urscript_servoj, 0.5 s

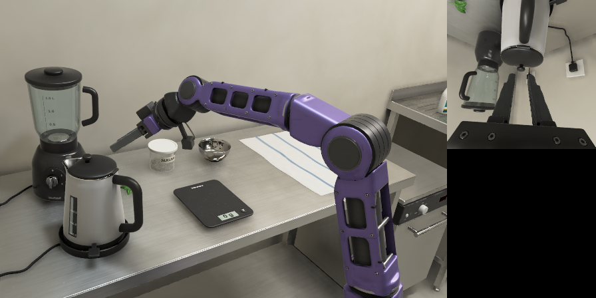R joints 31 13 3 85 27 38 -38, 615 -241 294, 76 -8 -65, 9 100 -1, 23. Torso joints 46. Camera 233 647 775, 14 -88 -45, -98 -20 9
servoj([0.5370, 0.2283, 0.0497, 1.4915, 0.4748, 0.6570, -0.6659])
rq_move(183)
set_torso([0.046])

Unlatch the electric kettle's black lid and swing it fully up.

servoj([0.4430, 0.4219, -0.0075, 1.1906, 0.2973, 0.8699, -0.4749])
rq_move(87)
